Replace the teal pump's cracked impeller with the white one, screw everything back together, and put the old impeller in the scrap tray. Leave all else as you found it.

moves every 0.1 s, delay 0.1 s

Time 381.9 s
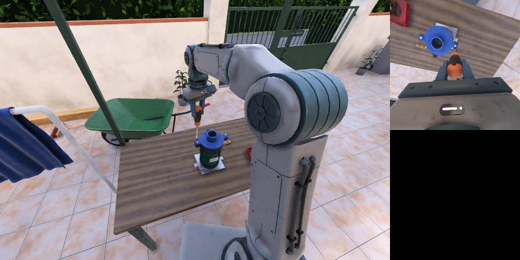C543 R503592374502600499427501432031e534528292 E507542

R499500498500438499500
R499499498500439500500
R500499498501439500500
R501500499501438499500
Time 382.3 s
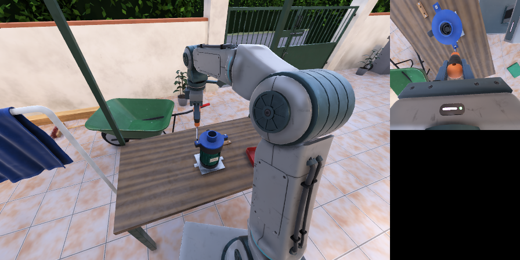C543 R503592373502600500505500400031e536527292 E507542

R501500499500438499500
R501500499500438499500
R501500499500442499500e502500498
R501499499500463500500
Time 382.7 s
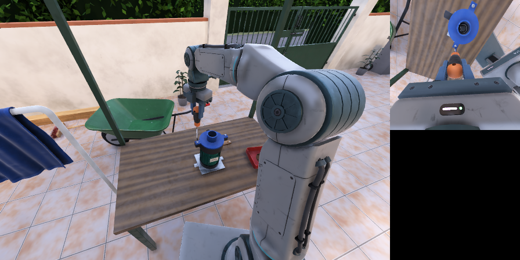C543 R503593373501600502580500440031e539527291 E507542

R499499499500485500500
R500500500
hold
hold
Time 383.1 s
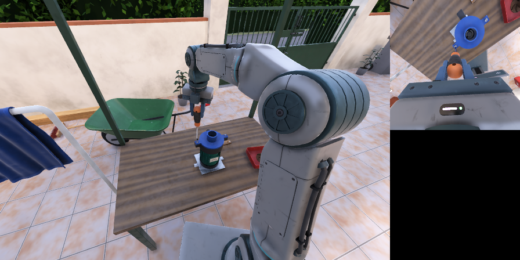C543 R503592372500600502595501470031e539527291 E507542

R501503499501500500500
R501507498
R501510498501500500500
R500509500501504500500
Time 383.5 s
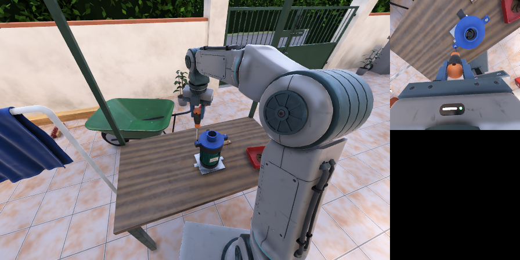C542 R503594372500600503595501470031e539526290 E507542

R499506501500525500500
R498503501500548501500
R498503502499560501500
R498503503499563501500
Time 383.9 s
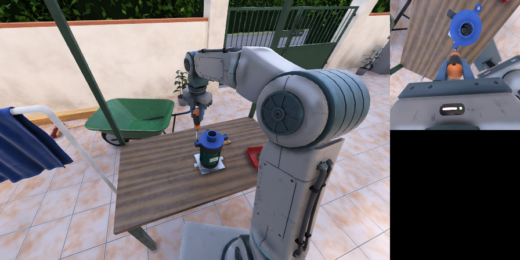C542 R503596372501600504573501432031e538526290 E507542

R499503503499564501500
R499503503500564501500
R500503502500564501500
R500503502500564501500
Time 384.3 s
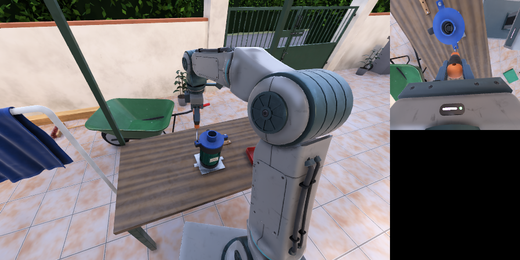C542 R502596373504600501493501400031e535527292 E507542

R501503503500564501500
R502503503500564501500
R502503502500564501500
R502503501500564501500
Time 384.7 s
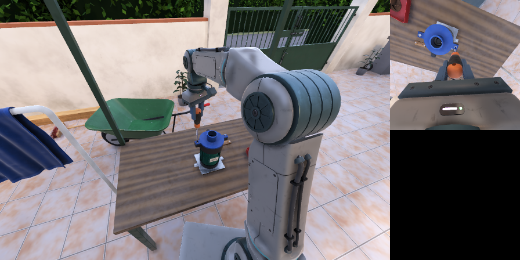C542 R503596374503600498418501443031e533528293 E507542

R502503501500564501500
R502503501500563501500
R502503500500563501500
R502503499500564501500
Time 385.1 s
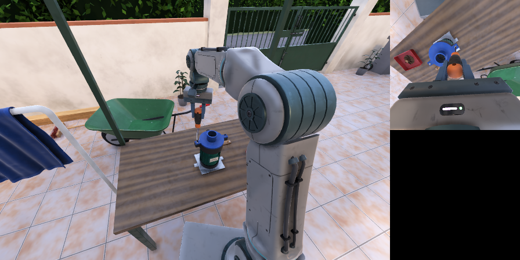C542 R504596374500600496404501528031e531528293 E507542

R502503499500564501500
R501503499500564501500
R501503498500564501500
R500503498500564501500
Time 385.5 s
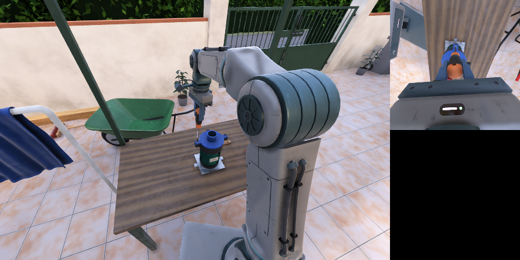C542 R505596373497600497462501593031e530528291 E507542

R500503498500564501500
R499502498500559500500
R499496499500533500500
R500491501500501500500
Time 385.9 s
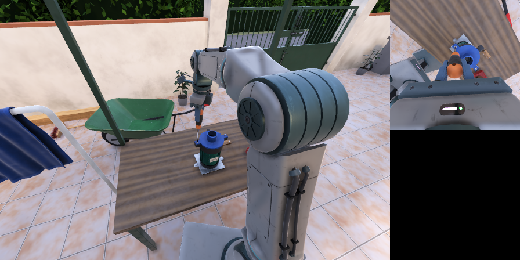C542 R505595372496600500545501589031e529526287 E507542

R501489502500470499500
R501493502500450499500
R499497502500441499500
R500499502500439499500
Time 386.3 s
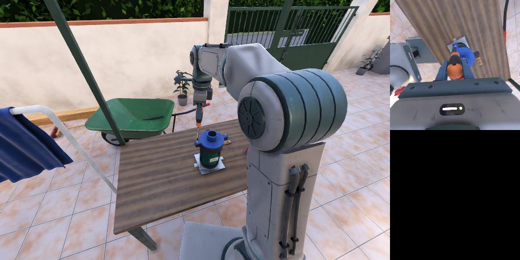C543 R505593373497600499498501600031e530527289 E507542

R499500502500438499500
R499500502500438499500
R498500502500438499500
R498500501500439500500
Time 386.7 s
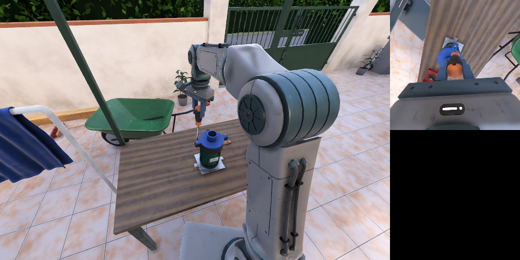C543 R505592374499600497422502563031e531528291 E507542

R497500501500439499500
R497500501500438499500
R497500500500438499500
R498500499500438499500
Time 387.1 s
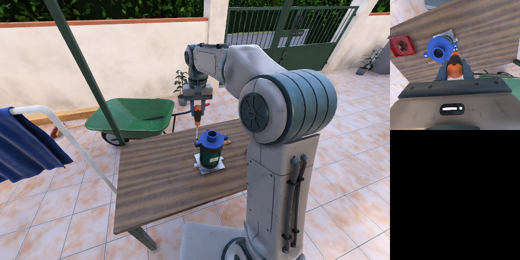C543 R503593374502600497402501480031e532528293 E507542

R499499498500438499500
R498499498500438500500
R499500498500439500500
R499500497501439499500
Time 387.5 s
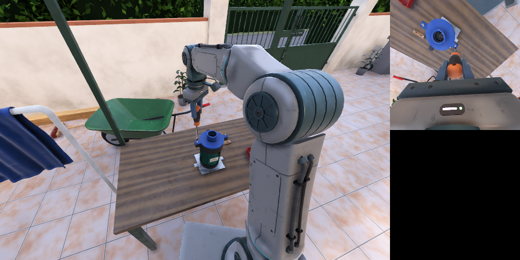C543 R502592374503600499453501412031e534528293 E507542

R500499497501438499500
R500499497501438499500
R502500497500438499500
R502500497500438499500
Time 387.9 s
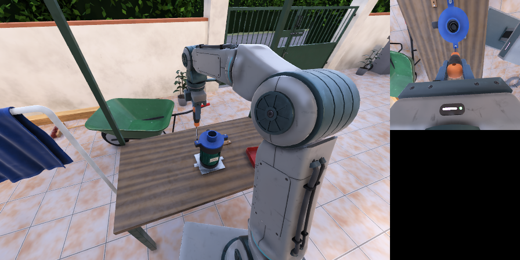C543 R502593373503600503537501407031e536527291 E507542

R502499498500438499500
R502500499500443499500
R502500499500463500500
R501500499500485500500
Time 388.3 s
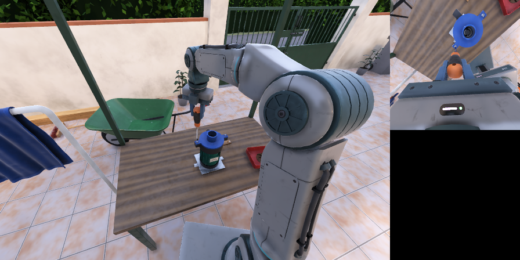C543 R503593372500600503593501464031e539526290 E507542

R500499500
hold
R500500500500500500500
R500503500
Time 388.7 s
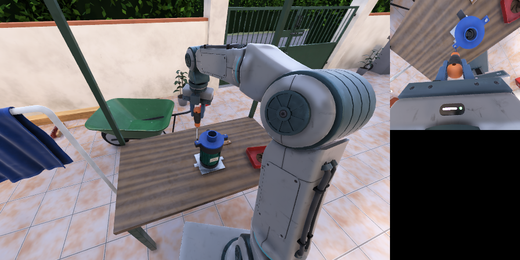C543 R503593372500600503595501469031e539526289 E507542

R499506501
R499509501499500500500
R500511501499504500500
R500508501500523500500
